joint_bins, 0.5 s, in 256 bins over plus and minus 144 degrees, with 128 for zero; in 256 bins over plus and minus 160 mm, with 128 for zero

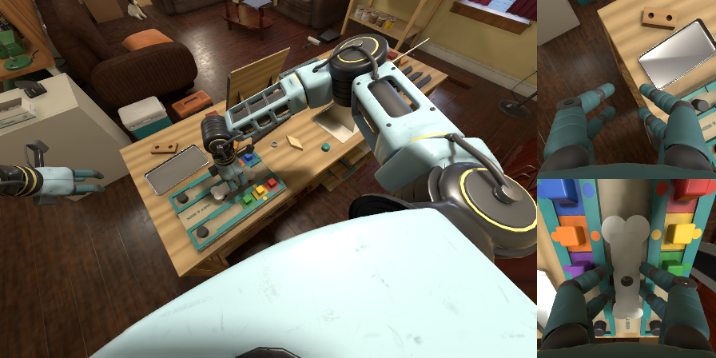R joints 91 26 -112 104 -94 69 69, 416 -58 78, 0 1 -100, -99 -17 0, 30, tips 19 -23 130, 19 24 131, -19 24 131, -19 -22 131. L joints 103 69 -113 106 -98 54 -68, 543 301 165, 40 -13 -90, -31 -95 0, 32, tips 19 24 131, 19 -23 131, -19 -24 131, -19 24 131. Torso joints 825. Base. Camera 112 -29 606, 42 -23 -88, -47 -88 0

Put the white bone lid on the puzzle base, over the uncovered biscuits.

127 128 127 127 127 127 128 35 128 128 128 128 128 128 128 128 128 128 128 128 128 128 128 128 128 128 128 73 128 128 128 128 128 128 128 128 128 128 128 128 128 128 128 128
